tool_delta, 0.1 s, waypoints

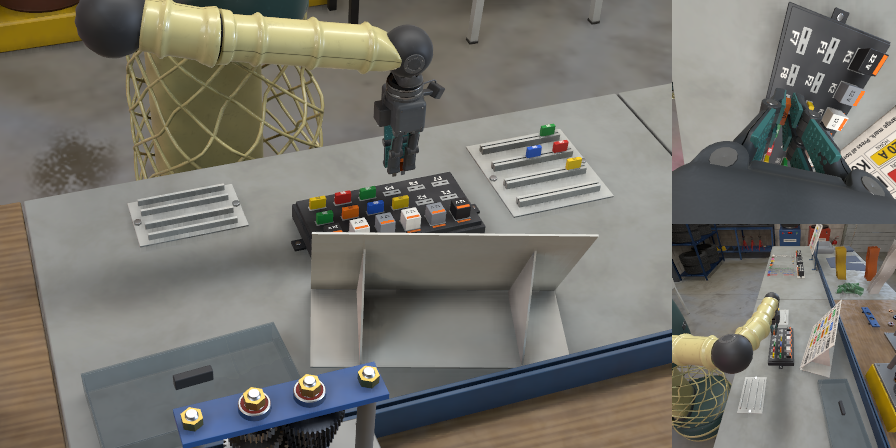R 144 1223 1575, 1 100 1, 31 1 -95, 8. Base. Camera 1336, 2 66 75, 100 -2 0

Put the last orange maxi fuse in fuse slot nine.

R489504521500499500492 B500500500
